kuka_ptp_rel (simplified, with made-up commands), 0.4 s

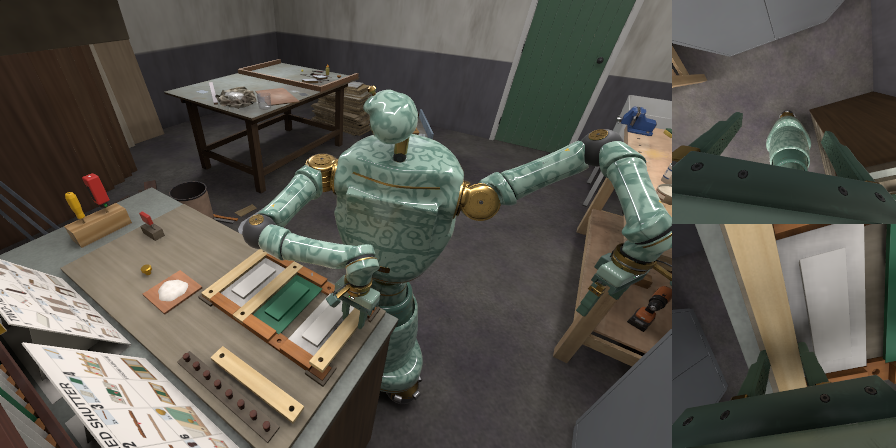R joints 93 16 -87 107 119 -115 143, 424 -18 68, 6 -2 -100, -26 -97 0, 39. L joints 41 131 -39 113 149 -92 67, 283 538 218, 0 0 -100, 70 -71 0, 110. Torso joints 283. Base. Camera 978 119 827, -75 -26 -61, -34 94 1

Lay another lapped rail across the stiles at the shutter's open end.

R: PTP_REL {A1 -0.38, A2 -0.07, A3 -0.11, A4 -0.13, A5 -0.51, A6 0.17, A7 -0.15}
R: GRIP(30.3)
